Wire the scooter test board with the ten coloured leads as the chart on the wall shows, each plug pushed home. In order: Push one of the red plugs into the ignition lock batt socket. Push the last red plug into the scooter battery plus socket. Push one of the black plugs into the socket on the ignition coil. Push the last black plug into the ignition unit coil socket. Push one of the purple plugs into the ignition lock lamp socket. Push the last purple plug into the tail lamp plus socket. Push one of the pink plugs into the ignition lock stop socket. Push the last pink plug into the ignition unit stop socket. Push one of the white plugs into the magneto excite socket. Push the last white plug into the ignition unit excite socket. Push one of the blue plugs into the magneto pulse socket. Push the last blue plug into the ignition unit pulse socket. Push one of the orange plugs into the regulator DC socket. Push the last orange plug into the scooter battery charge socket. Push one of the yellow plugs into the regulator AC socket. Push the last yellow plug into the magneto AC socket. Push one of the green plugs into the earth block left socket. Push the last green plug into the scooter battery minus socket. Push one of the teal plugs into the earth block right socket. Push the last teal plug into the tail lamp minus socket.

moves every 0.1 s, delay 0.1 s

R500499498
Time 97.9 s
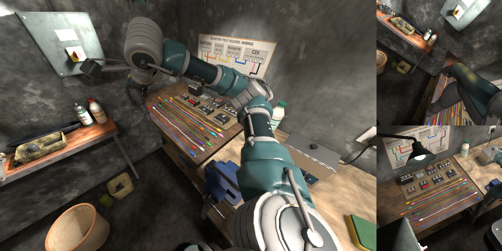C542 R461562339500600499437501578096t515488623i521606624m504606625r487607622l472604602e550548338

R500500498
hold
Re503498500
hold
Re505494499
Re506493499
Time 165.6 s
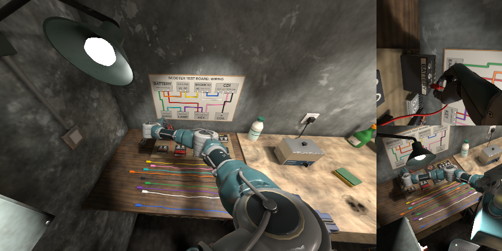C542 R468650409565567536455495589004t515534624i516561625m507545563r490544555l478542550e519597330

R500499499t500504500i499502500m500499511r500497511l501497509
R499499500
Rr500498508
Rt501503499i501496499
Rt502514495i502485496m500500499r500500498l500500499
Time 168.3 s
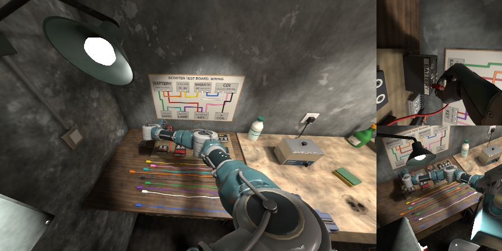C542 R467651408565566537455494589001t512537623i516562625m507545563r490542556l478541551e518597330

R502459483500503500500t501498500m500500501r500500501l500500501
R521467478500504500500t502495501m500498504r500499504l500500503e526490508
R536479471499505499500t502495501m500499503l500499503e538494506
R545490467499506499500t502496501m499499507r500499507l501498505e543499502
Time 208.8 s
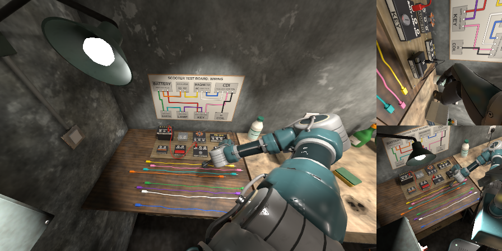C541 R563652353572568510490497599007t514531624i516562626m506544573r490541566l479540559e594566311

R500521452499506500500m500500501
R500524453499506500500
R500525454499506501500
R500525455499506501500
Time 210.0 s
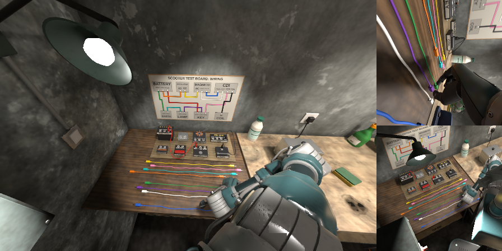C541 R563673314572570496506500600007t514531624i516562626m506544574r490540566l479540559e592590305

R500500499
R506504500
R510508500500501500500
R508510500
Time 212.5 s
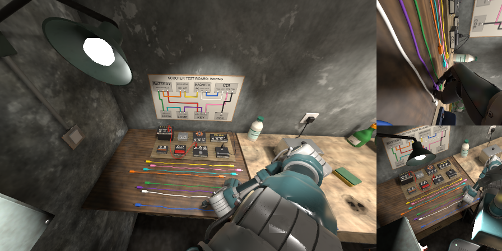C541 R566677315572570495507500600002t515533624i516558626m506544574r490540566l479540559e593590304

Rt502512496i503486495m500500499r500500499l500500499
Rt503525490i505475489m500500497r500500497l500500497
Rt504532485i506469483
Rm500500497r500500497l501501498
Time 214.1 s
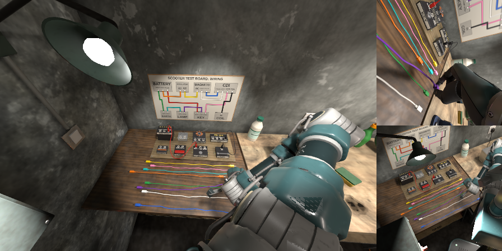C541 R563659321549587500500500600000t514536623i516556625m506545563r490542557l478541551e595561310

R486481530499495519500t507530486r499501499
R486484531499496519500
R486486532499496519500
R486486532499495519500
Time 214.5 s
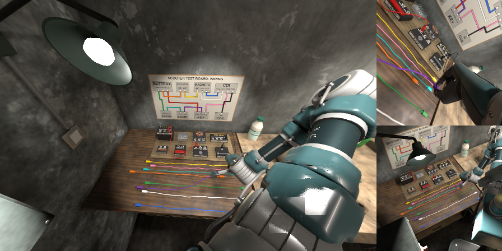C541 R557652335523597502494500600000t514536623i516556625m506545562r489542556l478542551e592537310

R486488532498495519500
R485490532498495520500
R485493533498495520500
R485496534497495519500
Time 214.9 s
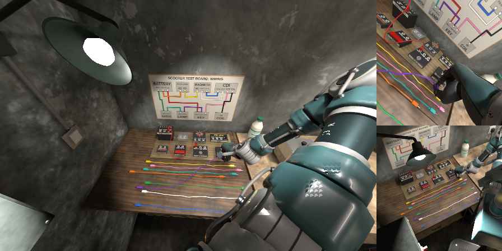C541 R549648351491600500486499599000t514536623i516556625m506545562r489542556l478542551e593529305

R485498534497496518500
R485499534497496519500
R486500530497496517500
R489500523498497513500
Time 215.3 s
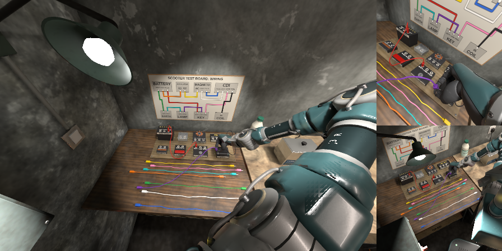C542 R542647365466594493480500598000t514536623i516556625m506545562r489542556l478542551e599541302

R490500519498498511500
R490500518498498510500
R489502521498497512500
R487503525497497514500
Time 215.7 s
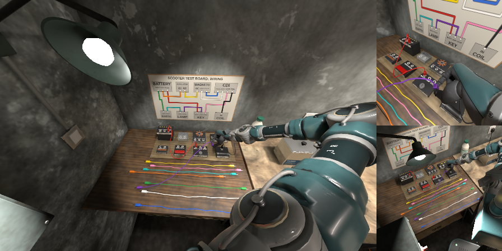C541 R538648374452587489477500597000t514536623i516556625m506545562r489542556l478542551e601553302

R485505529497496516500
R485512530496496517500
R488519526497497515500
R491523518499499509500
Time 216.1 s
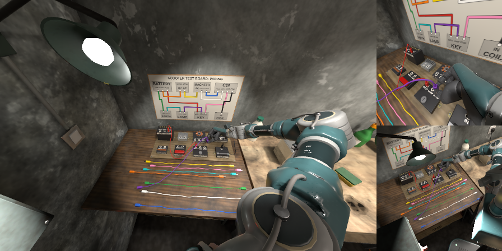C542 R532653385434573481471499596000t514536623i516556625m506545562r489542556l478542551e591564314

R496521508
R499511501
hold
hold
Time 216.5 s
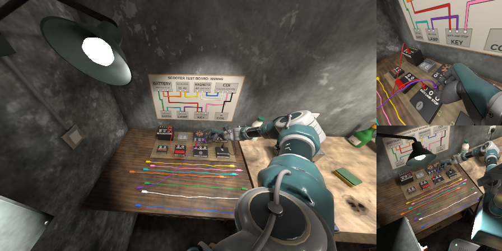C542 R531659388432571481471498596000t514536623i516556625m506545562r489542556l478542551e586568319

hold
hold
hold
R499498498t508530486r500501500
hold
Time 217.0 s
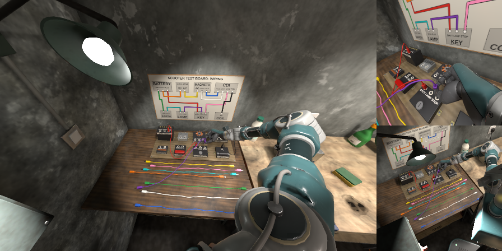C542 R531659388432571481471498596000t514536623i516556625m506545562r489543556l478542551e586568319

hold
R500499498
hold
Rt502531486i507469483
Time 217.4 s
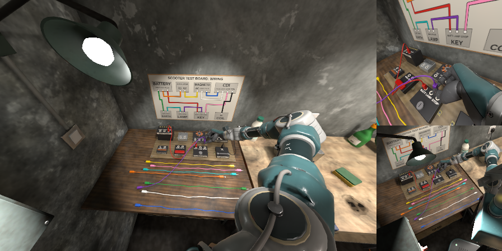C542 R531659388432571481471498596000t519535624i516555625m506545562r490543556l478542551e586568319

hold
R496501497501500500500
R488504495504500500500
R482508494507500501500
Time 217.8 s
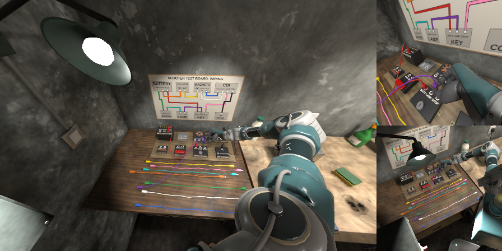C542 R530660388432571482471497596000t519535624i516556625m506545562r490543556l478542551e586568319

R485511494508500501500t501530486
R490511495506500501500
R496507497
R499505498
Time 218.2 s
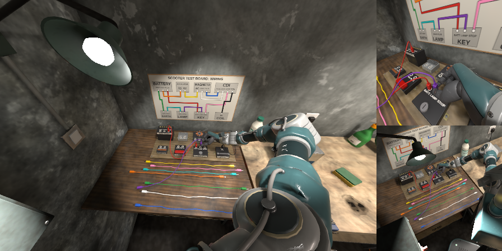C542 R524664386431572488471488595000t518535624i516556625m506545562r490543556l478542551e584572320

R500506499501500500500
R499506499t500530485
hold
hold
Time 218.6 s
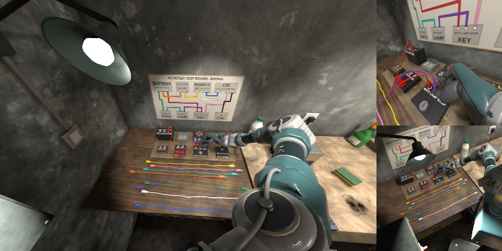C541 R524666387431572489471487595000t518536624i516556625m506545562r490543556l478542551e583573321

hold
R499505498
R499509497t499530486i507468482
R499510496
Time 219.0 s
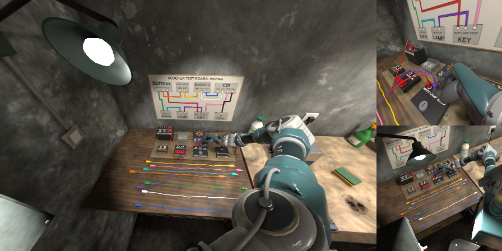C541 R524667387431572489471487595000t518536623i516556625m506545562r490543556l478542551e583574321

R499511495
R498514495
R498514495t498529487
R498513495t501530486i507469483
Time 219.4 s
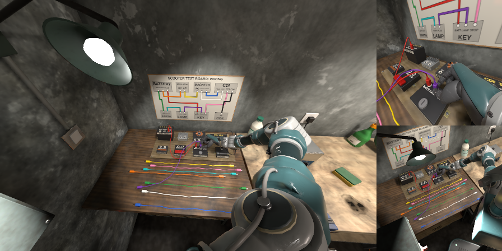C541 R524669387430571489472486595000t518536623i516556625m506545562r490543556l478542551e582576322

hold
hold
hold
R499504496499500499500t499523490i505475488
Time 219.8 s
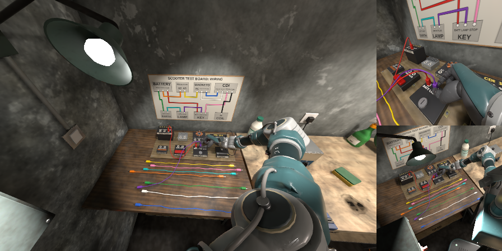C541 R524670387430571490472486595000t520536623i516556625m506545562r490543556l478542551e581577322

R501497497500500500500t499508498i501491497
R506489499t500499500i500499500
R511480499500499500500t501499500i500501500
R511466498500496500500t501499499i500501499
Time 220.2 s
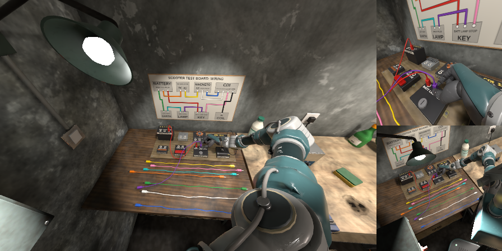C542 R526667386430571489472486595002t519534624i516558626m506545562r490543556l478542551e583575319

R504460494500491499500t501498500i500502500
R489465489499486499500t498497501i499505500m500500502r500500503l500500502
R476475482499483499500t496498501m500499507r500498506l500499503
R465486476499481499500t496499501m500499505r500499503l501498506
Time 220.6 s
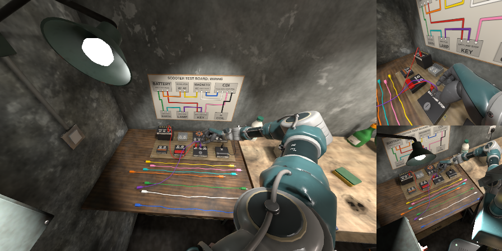C541 R524653383433571479458487590006t519532624i516561625m506545564r490543558l478541552e588567317

R461493472499480498500m500499507r500498505l501499504
R457498469498481498500t499499500m500500505r500499504l500500503
R455501467498483498500m500500505r500498503l500500502
R455505466499487499500r500500502e484503512
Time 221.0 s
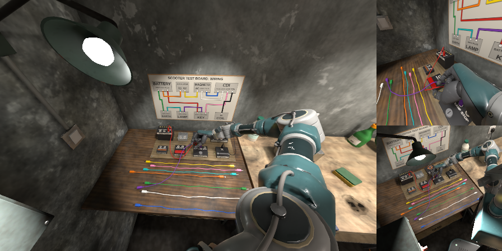C542 R506651369445572458432491573007t516531624i515563625m506544573r490540564l478540558e585567320

R455507466499490499500r500500502e483503512
R456509466499494498500l501500501e483504512
R456511466499498498500e486507509
R457511466500503498500l501499501
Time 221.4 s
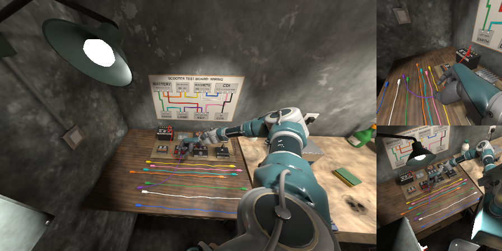C542 R487655355451573452425493566007t516531624i515563625m507544574r490540566l479540559e578569325

R459512466500507498500
R465510470500509499500
R470509474499510499500
R473508476499511499500
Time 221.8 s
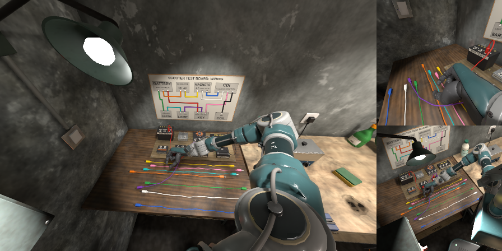C542 R473659344448573457432495573007t516531624i515563625m507544574r490540566l479539560e576573326

R475508477500511499500
R478508479500511499500
R478508481500512499500e498537484
R475509479499515499500
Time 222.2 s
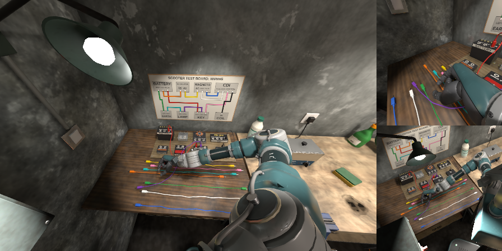C542 R461663334442574466446498584007t516531624i515563625m507544574r490540566l479539560e575592320

R472511476499517499500
R472514474500519499500
R473515475500520500500
R475515478500518500500e475544473
